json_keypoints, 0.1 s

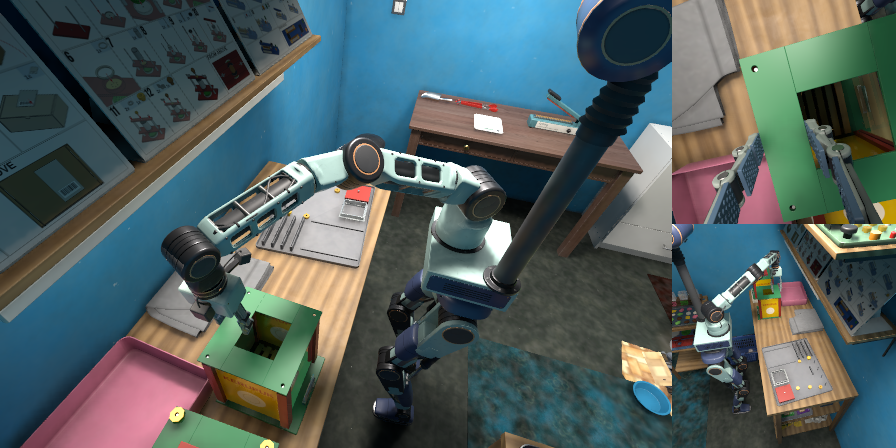R 496 432 243, 0 -18 -98, -100 4 0, 53. Base. Camera 210 768 928, 16 -71 -68, -96 -28 7
{"arm": {"points": [496.7, 454.1, 360.7, 532.7, 430.8, 242.8, 459.5, 433.8, 242.6]}, "base": [0.0, 0.0, 0.000]}

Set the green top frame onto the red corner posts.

{"arm": {"points": [497.3, 454.0, 359.4, 526.6, 430.5, 241.5, 466.4, 432.8, 241.5]}}
